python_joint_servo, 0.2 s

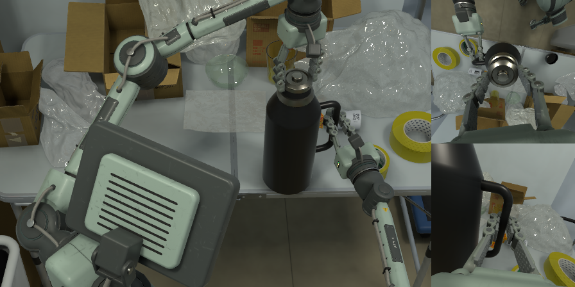R joints 72 29 -80 76 -2 15 -104, 750 80 171, 49 87 1, 87 -49 -1, 11. L joints 118 15 -95 47 109 -111 -78, 653 121 333, 0 0 -100, -92 38 0, 63. Torso joints 232. Camera -211 -504 1356, 46 46 -76, 70 -72 -1
right.servo_j([1.249, 0.498, -1.398, 1.322, -0.033, 0.254, -1.815])
right.gripper.move(0.011)
left.servo_j([2.067, 0.258, -1.649, 0.821, 1.896, -1.929, -1.360])
left.gripper.move(0.063)
torso.move(0.232)

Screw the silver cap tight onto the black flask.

right.servo_j([1.252, 0.498, -1.405, 1.335, -0.036, 0.239, -1.815])
right.gripper.move(0.000)
left.servo_j([2.054, 0.260, -1.616, 0.826, 1.870, -1.941, -1.604])
left.gripper.move(0.050)
